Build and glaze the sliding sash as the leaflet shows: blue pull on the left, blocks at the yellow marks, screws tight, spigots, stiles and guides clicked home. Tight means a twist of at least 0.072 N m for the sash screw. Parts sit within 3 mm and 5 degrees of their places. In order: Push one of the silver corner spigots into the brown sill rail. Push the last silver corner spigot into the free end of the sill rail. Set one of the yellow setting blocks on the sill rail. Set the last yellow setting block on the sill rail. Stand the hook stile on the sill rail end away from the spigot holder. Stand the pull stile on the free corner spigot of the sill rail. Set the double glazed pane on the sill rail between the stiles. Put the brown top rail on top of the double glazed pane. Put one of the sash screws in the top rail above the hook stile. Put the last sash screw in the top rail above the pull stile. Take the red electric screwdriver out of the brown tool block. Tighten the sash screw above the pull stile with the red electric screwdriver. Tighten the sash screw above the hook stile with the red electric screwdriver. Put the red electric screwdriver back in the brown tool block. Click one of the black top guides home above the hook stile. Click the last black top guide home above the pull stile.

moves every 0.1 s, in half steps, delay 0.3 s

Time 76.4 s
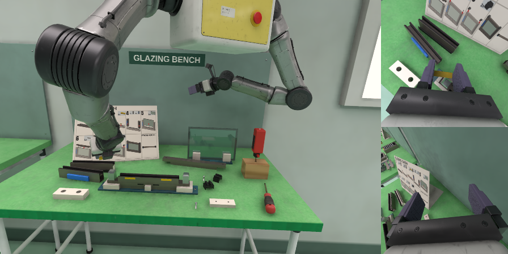C516 R508523517424534555559500581094e621521469 L421579428462564567587500550039e455497336

L565530495500540500500
L557534495501538499500
L547536497500534500500
L531534498499524499500
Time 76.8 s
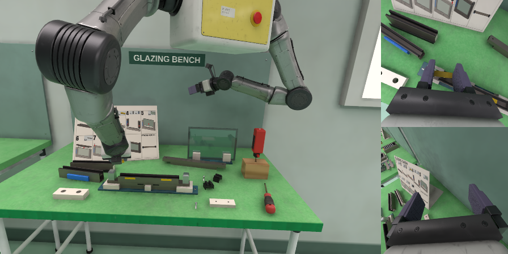C516 R508523517424534555559500581094e621521469 L436583427482564575597501523039e457496335

L516526499499514499500
L506516500
L503508500
hold
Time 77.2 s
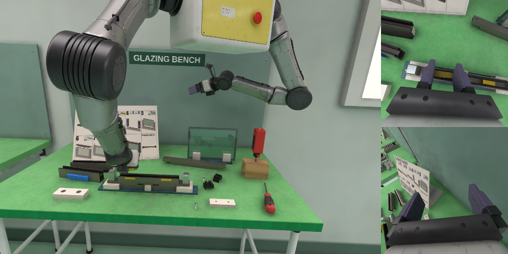C516 R508523517424534555559500581094e621521469 L446590427500564577600500500039e458500338

hold
hold
hold
L500502500
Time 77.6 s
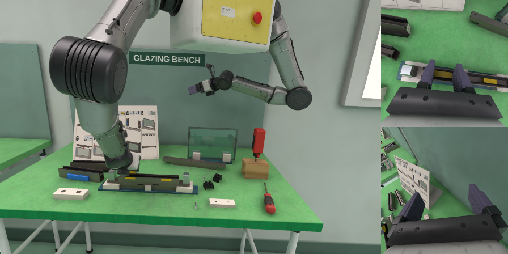C516 R508523517424534555559500581094e621521469 L447592427502564577600500498039e458501339

L500504500
L500506500501500501500
L500510500
L500516500
L499522501
L500518500
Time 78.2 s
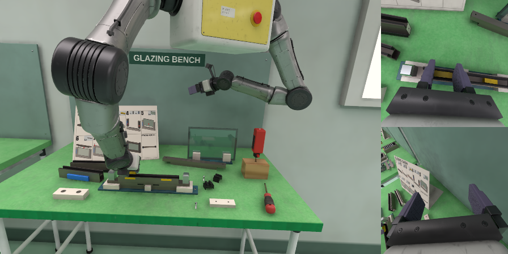C516 R508523517424534555559500581094e621521469 L447593427502564577600500498039e459502339

L500514500e498506507
L499506499e494502503
hold
hold
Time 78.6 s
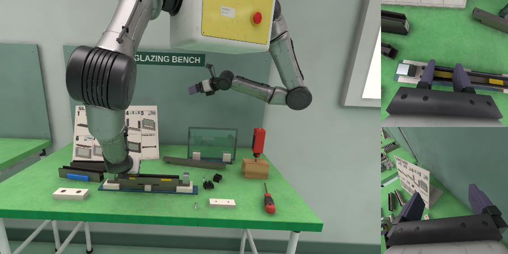C516 R508523518424534555559500581094e621521469 L447597427502564577600500498039e462505341

hold
L503500500
L503500500500500500514
L503500500500500500508
hold
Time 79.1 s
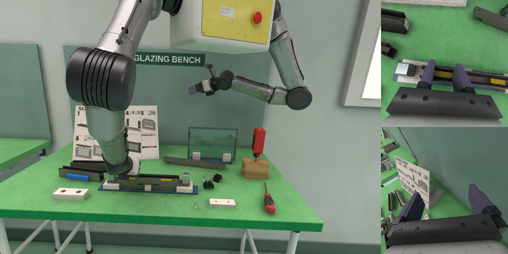C516 R508523517424534555559500581094e621521469 L446597427502564577600500498039e462505342

hold
hold
hold
hold
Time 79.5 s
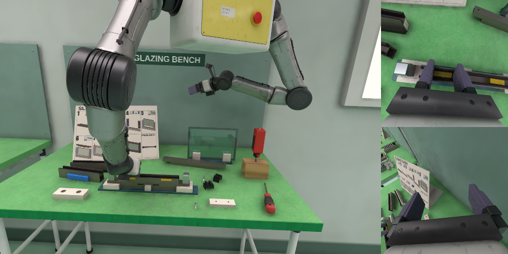C516 R508523517424534555559500581094e621521469 L447597427502564577600500498047e462505342

L500492497
L499482493
L496466487497498500500
L492456489497494500500
L477458497494488500500
